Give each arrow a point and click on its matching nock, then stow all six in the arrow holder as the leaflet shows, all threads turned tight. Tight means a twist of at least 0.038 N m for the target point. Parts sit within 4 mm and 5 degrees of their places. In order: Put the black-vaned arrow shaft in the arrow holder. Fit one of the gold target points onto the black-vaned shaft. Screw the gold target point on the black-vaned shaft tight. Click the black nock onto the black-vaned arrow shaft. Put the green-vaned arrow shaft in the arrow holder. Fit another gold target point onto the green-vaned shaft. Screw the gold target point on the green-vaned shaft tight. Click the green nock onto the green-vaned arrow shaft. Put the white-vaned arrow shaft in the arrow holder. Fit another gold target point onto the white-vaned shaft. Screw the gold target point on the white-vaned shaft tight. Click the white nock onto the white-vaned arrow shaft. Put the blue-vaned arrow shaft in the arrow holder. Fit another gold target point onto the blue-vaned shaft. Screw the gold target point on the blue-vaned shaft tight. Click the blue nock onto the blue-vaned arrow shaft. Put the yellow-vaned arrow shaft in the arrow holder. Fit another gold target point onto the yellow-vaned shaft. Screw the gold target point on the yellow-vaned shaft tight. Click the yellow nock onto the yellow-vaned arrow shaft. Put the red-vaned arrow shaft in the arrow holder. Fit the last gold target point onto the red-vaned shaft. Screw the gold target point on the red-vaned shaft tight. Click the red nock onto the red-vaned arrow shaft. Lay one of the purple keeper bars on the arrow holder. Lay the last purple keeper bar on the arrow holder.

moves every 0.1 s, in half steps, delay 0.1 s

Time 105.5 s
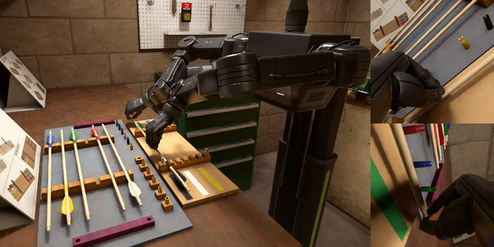C522 R441603527464576554410488457000t513530605i514548606m505537558r492535551l482534546e506532571 L477600453499600500590501543000t512461604i520457606m505455606r492465551l482466546e531531399

R503500493
R505498493t500504498
R505498493
R505498493
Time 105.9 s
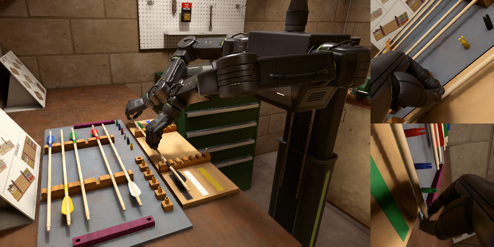C522 R442603526464576554410488457000t513530604i514548606m505537558r492535551l482534546e506532571 L477600453499600500590501543000t512461604i520457606m505455606r492465551l482466546e531531399

R503498493
R503500493
R501500494
R501500494
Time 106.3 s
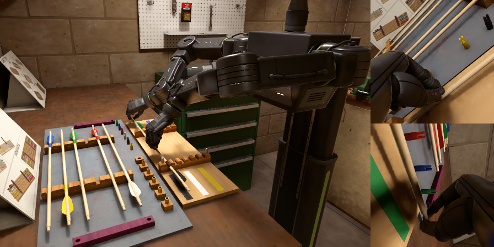C522 R443602525464576553410488457000t513530604i514548606m505537558r492535551l482534546e506532571 L477600453499600500590501543000t512461604i520457606m505455606r492465551l482466546e531531399

hold
hold
hold
R499500496
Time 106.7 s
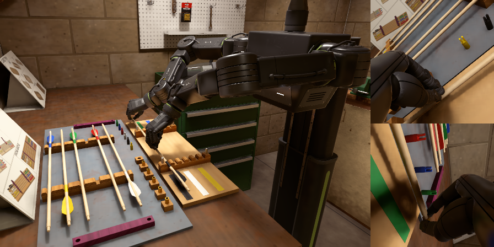C522 R443602525464576554410488457000t513530604i514548606m505537558r492535551l482534546e505532571 L477600453499600500590501543000t512461604i520457606m505455606r492465551l482466546e531531399

R500500492
R502500489
R504500489
hold
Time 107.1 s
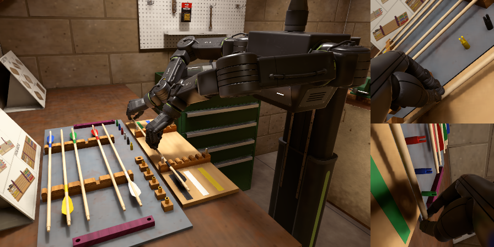C522 R443602524464576554410488457000t513530604i514548606m505537558r492535551l482534546e505532570 L477600453499600500590501543000t512461604i520457606m505455606r492465551l482466546e531531399

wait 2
Rt500503500
R502500498t500501500i500498500
Rt500499500i500501500
Rt500498500i500501500
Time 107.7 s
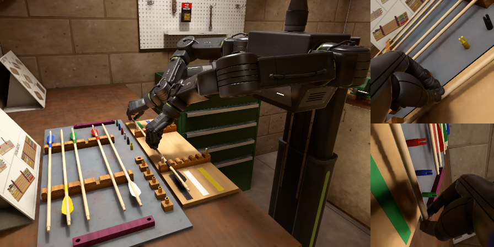C522 R444602523464576553410488457001t512530604i513549606m505537558r492535551l482534546e505533570 L477600453499600500590501543000t511461604i520457606m505455606r492465551l482466546e531531399

Rt500497500i500501500
Rt500498500i500501500
Rt500500499i500501499
R500498498t500501500
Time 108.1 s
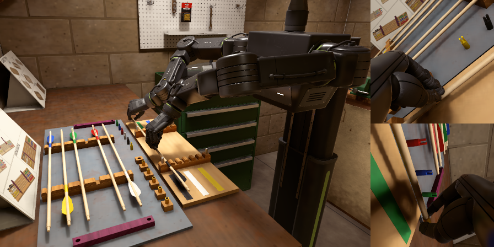C522 R444602523464576553410488457004t512527604i513552607m505537558r492535551l482534546e505533570 L477600453499600500590501543000t511461604i520457606m505455606r492465551l482466546e531531399

R500486498
R500472500499502496500t500499500i499502500
R503468504497504486500t500492500i499509500m500500502r500500502l500500501
R505472507494506477500t500486501i499514500m500499503
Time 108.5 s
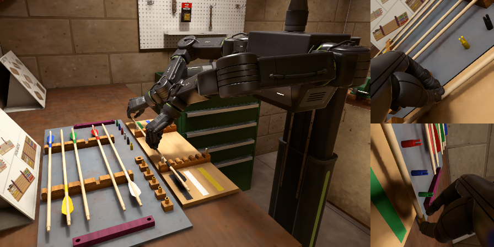C522 R444599523465577553410489458005t512528604i513553606m505537558r492535551l482534546e505532571 L477600453499600500590501543000t511461604i520457606m505455606r492465551l482466546e531531399

R510480508490506467500t500487501m500499503l500500501
R510486510489508461500m500500502r500500502l500500501
R512488510488508459500m500501502r500499502l501499503
R512490510488508459500r500499502
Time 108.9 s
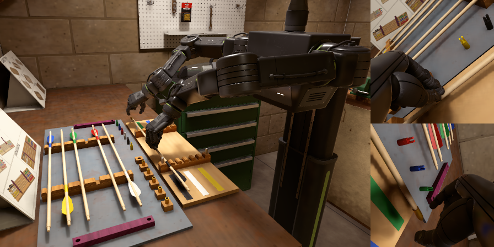C522 R447596525482585550408503462024t512514605i512566606m505536561r492534554l482534548e508530574 L477600453499600500590501543000t511461604i520457606m505455606r492465551l482466546e531531399

R512492510488508459500
R510492510488508459500
R510492512488508459500
R510492512488508458500
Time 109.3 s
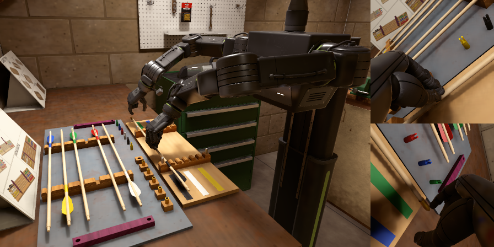C522 R450595527505589544409522465026t512513605i512566606m505537562r492534555l482533550e509528575 L477600453499600500590501543000t511461604i520457606m505455606r492465551l482466546e531531399

R512492512486508458500i500499500
R512492512486508456500
R512496512486510456500
R510502510488508456500
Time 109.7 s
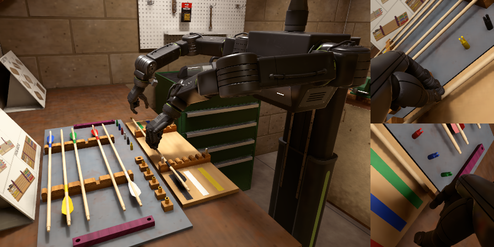C522 R453594529529589537415541466025t512513605i512566606m505537562r492534555l482533550e509527575 L477600453499600500590501543000t511461604i520457606m505455606r492465551l482466546e531531399

R508510509489508461500
R505520505492506469500
R502532502493506475500e478500482
R500542500494504479500e478504480
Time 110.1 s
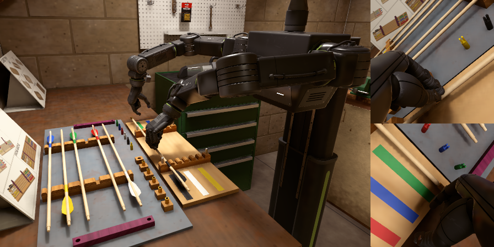C522 R455595531549582529425557467025t512513605i512565606m505537562r492534555l482533550e507527572 L477600453499600500590501543000t511461604i520457606m505455606r492465551l482466546e531531399

R498536500e483504485
Re493504493
L502530498
hold
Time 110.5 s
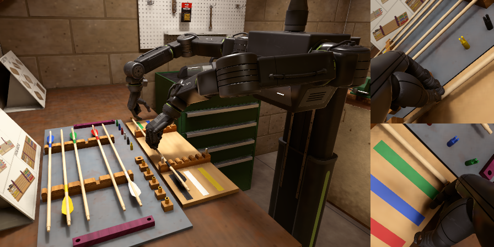C522 R455600531555579527429561466025t512513605i512565606m505537562r492534555l482533550e504528569 L477600453499600500590501543000t511461604i520457606m505455606r492465551l482466546e531531399

hold
R488512492500502498500
R479520488
R475516486
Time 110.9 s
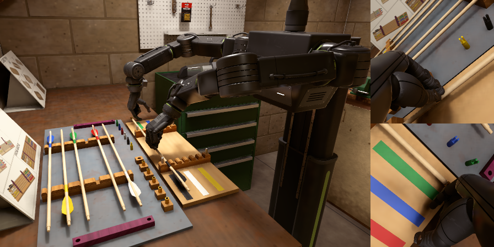C522 R455601531556579526429562467025t512513605i512565606m505537562r492534555l482533550e504528569 L477600453499600500590501543000t511461604i520457606m505455606r492465551l482466546e531531399

R477502488
R477496488i500506500
R475492486
R473490487i500509500
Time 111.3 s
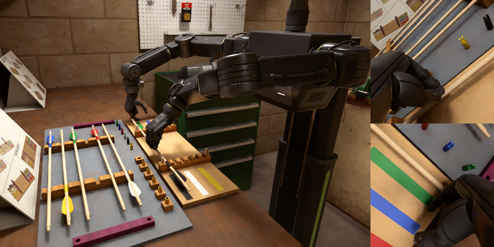C522 R452601529556579526429561467022t512513605i513559605m505537562r492534555l482533550e501528566 L477600453499600500590501543000t511461604i520457606m505454606r492465551l482466546e531531399

R471488485i499512500
R471488485i499514500
R473486485i499516499
R486476492i499518499
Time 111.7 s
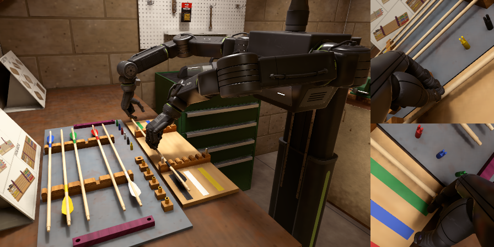C522 R448599528556579526429562467021t512513605i514556605m505537562r492534555l482533550e499528564 L477600453499600500590501543000t512461604i520457606m505454606r492465551l482466546e531531399

R507466503i499519499
R527474511i499516500
R540490519
R542520518i500494501
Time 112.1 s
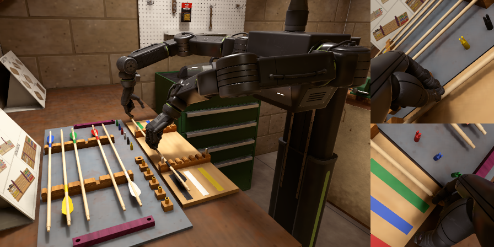C522 R450594528556579526429562467030t512513605i512576604m505537562r492534555l482533550e500527565 L476600453499600500590501543000t511461604i520457606m505454606r492465551l482466546e531531399

R533540514i500490501
R509550502i500490501
R489546494e482504481
R477526488
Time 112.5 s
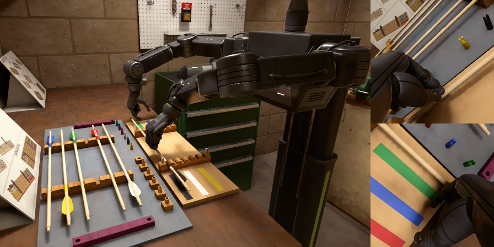C522 R454600530556579526429562467026t512513605i512567605m505537562r492534555l482533550e504528569 L477600453499600500590501543000t511461604i520457606m505454606r492465551l482466546e531531399

R477506488
R477496488i500504500
R473492487i500507500
R473490487i500508500
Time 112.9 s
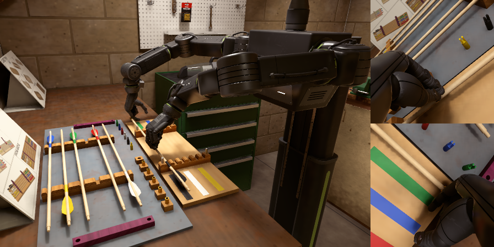C522 R452601529556579526429561467022t512513605i513559605m505537562r492534555l482533550e501528566 L477600453499600500590501543000t511460604i520457606m505454606r492465551l482466546e531531399

R471488485i499511500
R471488485i499514500
R471486485i498516500
R486474492i498519500
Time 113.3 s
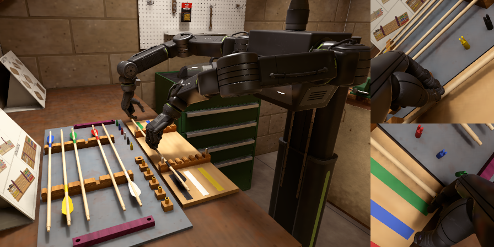C522 R448599528556579526429562467020t512513605i514556604m505537562r492534555l482533550e499527563 L477600453499600500590501543000t511460604i520457606m505454606r492465551l482466546e531531399

R506466501i498519500
R527474511i499516500
R540490517
R542518518i500496501
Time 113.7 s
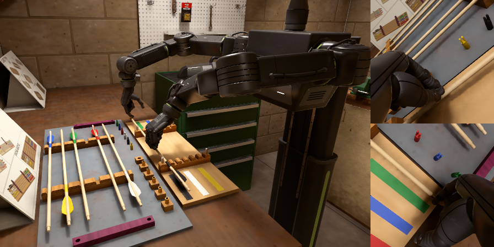C522 R450594528556579526429562467030t512513605i512576605m505537562r492534555l482533550e500526565 L476600453499600500590501543000t511461604i520457606m505454606r492465551l482466546e531530399

R533540514i501490501
R509550504
R486544492i500494500
R477526488
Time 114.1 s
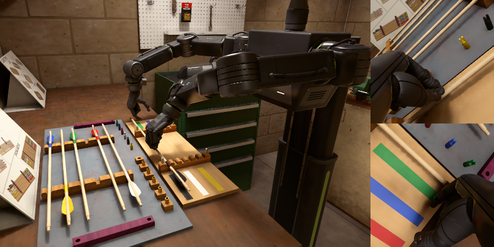C522 R454600531556579526429562467026t512513605i513567606m505537562r492534555l482533550e503528569 L476600453499600500590501543000t511461604i520457606m505454606r492465551l482466546e531530399

R477508488i500499500
R480498490
R475492488i500506500
R473490487i500508500
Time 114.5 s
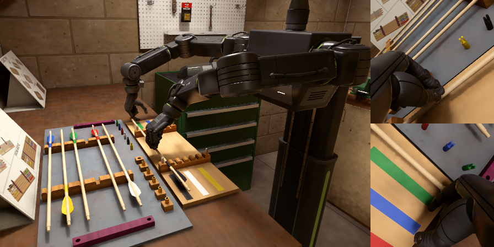C522 R452601529556579526429561467022t512513605i513559606m505537562r492534555l482533550e501528566 L477600453499600500590501543000t511461604i520457606m505454606r492465551l482466546e531531399

R471488485i499510500
R470488483i499513500e481490477 Le500516500
R473486485i499515500
R486474492i499518500
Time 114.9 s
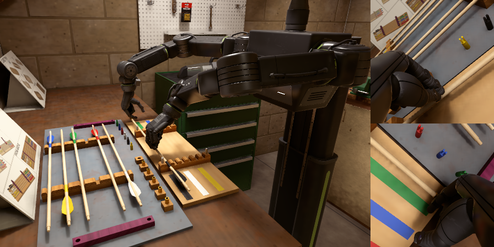C522 R448599528556579526429562467020t512513605i513556605m505537562r492534555l482533550e499528564 L477600453499600500590501543000t511460604i520457606m505454606r492465551l482466546e531531399

R504464501i498519500
R527472511i499516499
R540490517
R542520518i500495500
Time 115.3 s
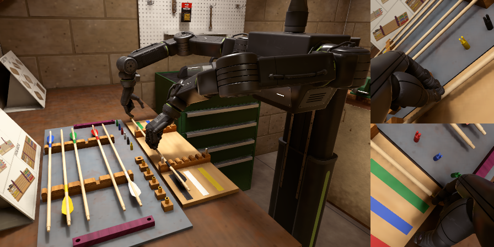C522 R450594528556579526429561467030t512513605i512575604m505537562r492534555l482533550e500526565 L476600453499600500590501543000t511461604i520457606m505454606r492465551l482466546e531531399

R533540514i500491501
R509550504i500491501
R489544494
R478526490
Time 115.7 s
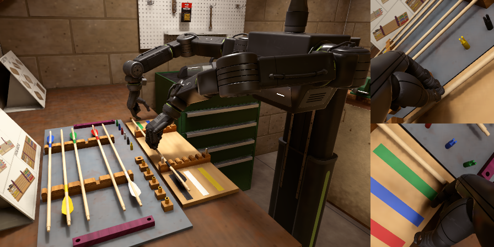C522 R454600530556579526429562467026t512513605i512567605m505537562r492534555l482533550e503528569 L476600453499600500590501543000t511461604i520457606m505454606r492465551l482466546e531531399

R477506488
R477498488
R475494488i500506500
R473490487i500508500
